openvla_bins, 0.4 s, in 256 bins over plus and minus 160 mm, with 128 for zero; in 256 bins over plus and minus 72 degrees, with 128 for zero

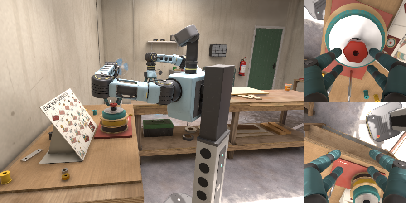R -10 -90 1305, -1 97 26, 51 23 -83, 50, tips 19 -33 131, 19 33 131, -19 32 131, -19 -33 131. L -247 8 1144, -1 97 26, -91 10 -41, 48, tips 19 32 131, 19 -32 131, -19 -32 131, -19 32 131. Base. Camera 1322, 2 -97 -26

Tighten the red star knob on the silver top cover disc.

128 128 128 128 128 128 114 128 128 128 128 128 128 128 128 128 128 128 128 125 129 126 128 104 121 110 128 128 128 128 128 128 128 128 128 128 128 128 128 128 128
